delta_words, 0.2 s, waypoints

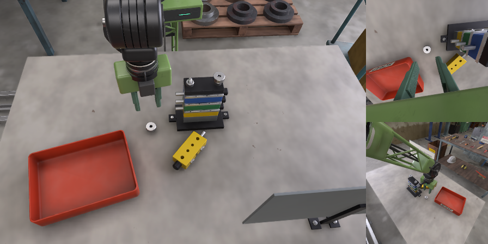R -71 524 376, 0 100 0, 97 0 25, 40. Base. Camera 638, 3 85 53, 100 -3 0

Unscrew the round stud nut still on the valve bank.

R up 34 cw 19 B500500500
